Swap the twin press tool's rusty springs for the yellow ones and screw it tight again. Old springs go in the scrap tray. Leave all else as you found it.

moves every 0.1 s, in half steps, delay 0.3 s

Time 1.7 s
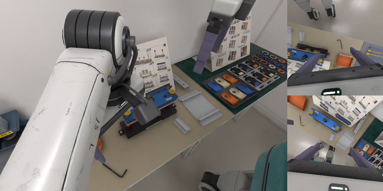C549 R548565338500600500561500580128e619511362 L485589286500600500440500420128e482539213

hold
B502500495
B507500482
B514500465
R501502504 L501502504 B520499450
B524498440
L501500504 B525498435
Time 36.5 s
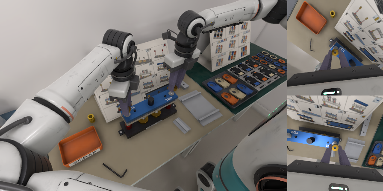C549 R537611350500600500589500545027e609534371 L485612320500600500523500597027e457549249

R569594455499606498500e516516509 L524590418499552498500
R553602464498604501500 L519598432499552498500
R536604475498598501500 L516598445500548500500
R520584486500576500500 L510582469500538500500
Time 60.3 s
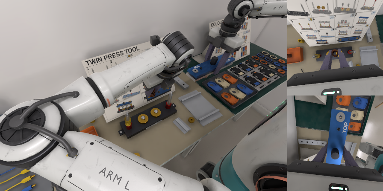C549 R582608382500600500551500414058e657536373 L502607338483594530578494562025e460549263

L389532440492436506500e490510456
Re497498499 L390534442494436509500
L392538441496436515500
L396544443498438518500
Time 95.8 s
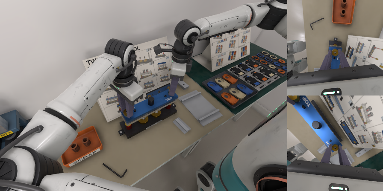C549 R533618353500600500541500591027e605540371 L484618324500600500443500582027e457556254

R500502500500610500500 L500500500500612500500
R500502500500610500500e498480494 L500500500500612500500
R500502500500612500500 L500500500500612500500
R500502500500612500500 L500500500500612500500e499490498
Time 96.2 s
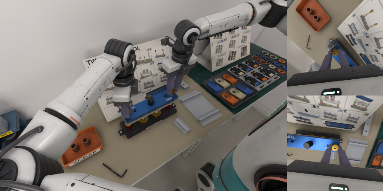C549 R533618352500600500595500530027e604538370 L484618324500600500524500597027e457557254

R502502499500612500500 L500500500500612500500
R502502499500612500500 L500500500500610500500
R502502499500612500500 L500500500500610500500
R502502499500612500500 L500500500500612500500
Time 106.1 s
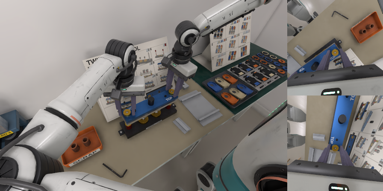C549 R533618352500600500443500582039e598514355 L484618324500600500400500495039e458556254

R501500502500392500500 L500500500500392500500
R500500500500388500500 L500500500500390500500
R500500500500388500500 L500500500500388500500e499494498
R500500500500390500500 L500500500500388500500
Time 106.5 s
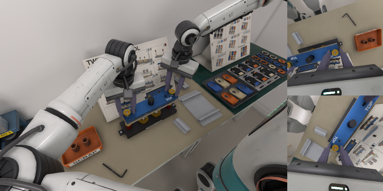C549 R533618353500600500408500540039e600518360 L484618324500600500418500442039e458557254

R500500500500390500500 L500500500500388500500
R500500500500388500500 L500500500500388500500
R500500500500388500500 L500500500500390500500
R501500502500390500500e505518511 L500500500500390500500
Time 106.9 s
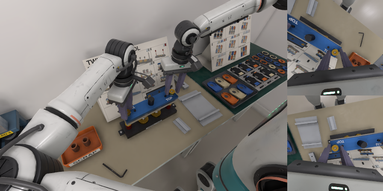C549 R533618352500600500414500448039e602524364 L484618324500600500500500400039e458556254

R501500502500390500500 L500500500500388500500
R499500498500388500500 L500500500501388502500
R500502500500388500500 L500500500501388502500
R500502500500388500500 L500500500500388500500e499494498
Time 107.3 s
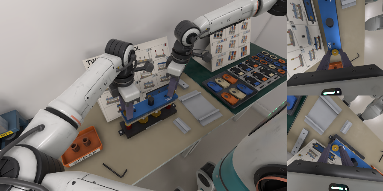C549 R533618353500600500471500404039e603529367 L484618324500600499567499426039e458556254

R500500500500390500500e505514507 L500502500500388500500
R500500500500390500500 L500500500500390500500
R500500500500388500500 L500500500502390499500
R500502500500388500500 L500500500500388500500
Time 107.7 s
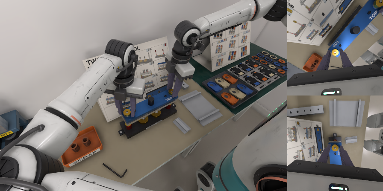C549 R533618353500600500553500415039e604533369 L484618324500600500600500502039e458556254

R500500500500388500500 L500500500500388500500
R500500500500388500500e502512503 L500500500500388500500
R500500500500390500500 L500500500500388500500
R500498500500390500500 L500500500500390500500
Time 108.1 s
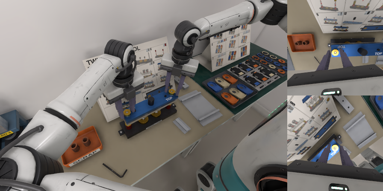C549 R533618353500600500599500484039e605537370 L484618324500600500565500576039e457556254

R500500500500388500500e502510503 L501500502500390500500e501494502
R500502500500388500500 L500500500500388500500
R500500500502388499500 L500500500500388500500
R500500500502396499461 L500500500500396500461
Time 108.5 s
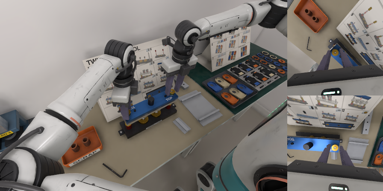C549 R533618353500600500578501563039e605540371 L484618324500600500487500599039e457556254

R499500498500436500500 L500500500500436500500
R500500500500478500500 L500500500499478498500
hold
L500500500500500500500
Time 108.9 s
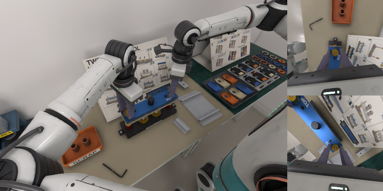C549 R533618352500600500519500598039e605542371 L484618324500600501426499568039e457557254

hold
R500500500500508500500 L500500500501508502500
R500500500500546500500 L500500500501548502500
R500500500500588500500e498486497 L500500500500588500500
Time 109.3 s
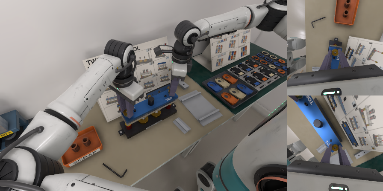C549 R533618353500600500518500598027e605542371 L484618324501600500425500566027e457557254

R500500500500608500500 L500500500500606500500
R500500500500612500500 L500500500501610502500
R500500500500612500500 L500500500501612502500
R500500500500612500500e499484496 L500500500500612500500e500494500
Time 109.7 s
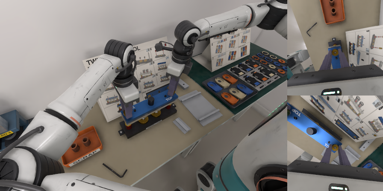C549 R533618352500600500567500574027e605540371 L484618324501600500471500596027e458557254

R500500500500610500500 L500500500500612500500
R500500500500610500500 L500500500500612500500
R501500502500612500500 L500500500500612500500
R501500502500612500500e498480494 L500500500500610500500
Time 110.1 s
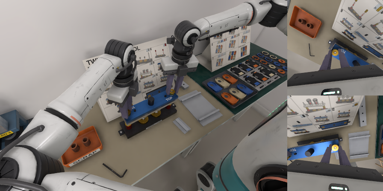C549 R532618352500600500600500499027e604537370 L484618324500600500553500585027e458556254

R503500501500612500500 L500500500500610500500
R503500501500612500500 L500500500500612500500
R503500501500612500500 L500500500500612500500
R502500499500612500500e496478491 L500500500500612500500e497494499
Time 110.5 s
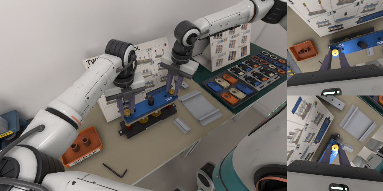C549 R532618352500600500566500425027e604534369 L484618324500600500598500518027e458557254

R502500499500612500500 L499500498500612500500
R502500499500610500500 L500500500500612500500
R502500499500610500500 L500500500500612500500
R502500499500612500500 L500500500500612500500
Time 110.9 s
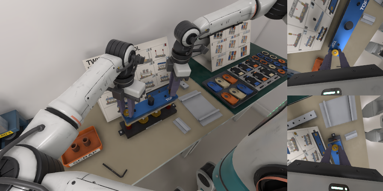C549 R532618353500600500487500401027e603530367 L484619324500600500578500438027e458556254

R502500499500612500500e495474486 L500500500500612500500
R502500499500612500500 L498500501500612500500
R502500499500614500500 L498500501500612500500
R502500499500614500500 L498500501500612500500e500496500
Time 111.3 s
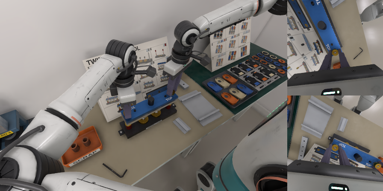C549 R532618353500600500418500443027e602525365 L484619324500600500506500400027e458557254

R502500499500612500500 L498500501500614500500
R501500497500604500500 L498500501500606500500
R502500499500566500500e493480483 L500500500500566500500
R502500499500526500500 L500500500500526500500
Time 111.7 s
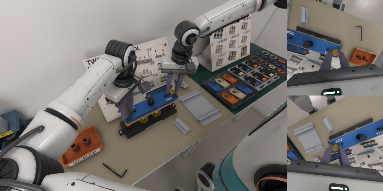C549 R533619353500600500403500523027e601520361 L484619324500600500430500429027e457556254

hold
hold
R502500499500502500519 L500500500501504502519
hold
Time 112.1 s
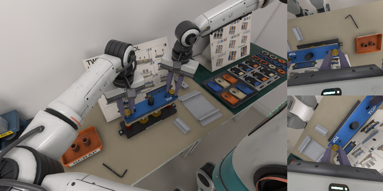C549 R533619353500600500413500550027e600518359 L484619324500600500413500451027e458557254

hold
hold
hold
R498500501
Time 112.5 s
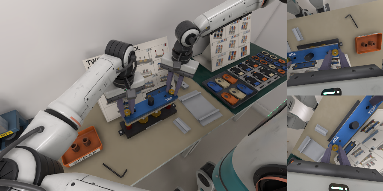C549 R533619352500600500414500550046e600517359 L484619324500600500412500452046e457557254

R498496501500500500503 L500496500
R500480500 L500478500
R503458498500500500519 L501458497500500500522
R513430491 L499432484
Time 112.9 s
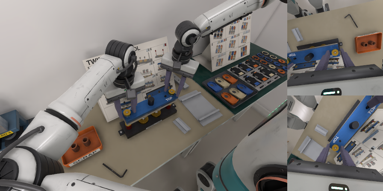C549 R533618353500600500414500551049e600517359 L484618324500600500412500453046e457557254

R528412484 L499414467499500498524
R542412476 L501412451e495462465
R551424472 L501422444e496462459
R545444477 L501444451e497476463
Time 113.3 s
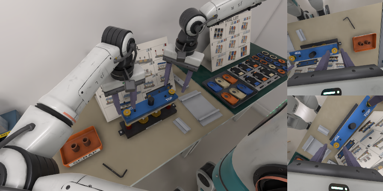C549 R536604351500600500414499551068e606510357 L484605321500600501412500453063e457551251

R530466484499500498503 L500466464e499490477
R516484492 L499486481
L498496494
L500500500498500501500
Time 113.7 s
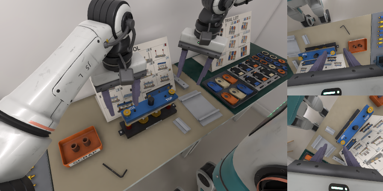C549 R545592346499600500414499551068e617502355 L484592310500600501412500453070e456546243

L500500500
hold
hold
hold
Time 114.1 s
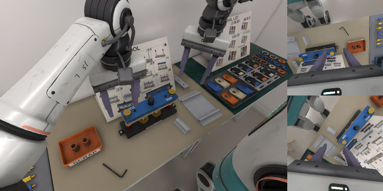C549 R546591346500600500414500551071e617502355 L484591310500600500412500453070e456546243

hold
hold
hold
hold
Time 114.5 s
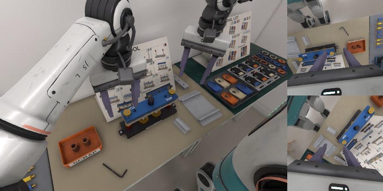C549 R546591346500600500414500551071e617502355 L484591309500600500412500453070e456546243

hold
hold
hold
hold
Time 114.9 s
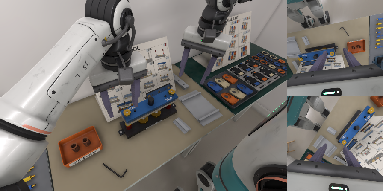C549 R546591346500600500414500551071e617502355 L484591309500600500412500453070e456546243

done
